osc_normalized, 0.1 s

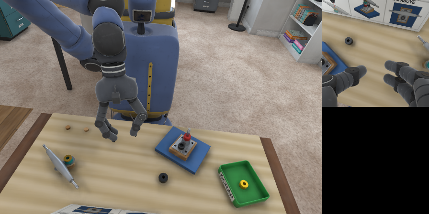R 618 -15 149, 30 12 -95, 13 -99 -9, 35, tips 0 -29 176, 15 28 178, -15 28 178. Camera 1000 58 625, -72 6 -69, 0 100 8

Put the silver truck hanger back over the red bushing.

[0.028, -0.148, -0.018, -0.077, -0.019, 0.167, 0.54, 0.000, 0.000, 0.000, 0.000, 0.000, 0.000, 0.000, 0.000, 0.000]
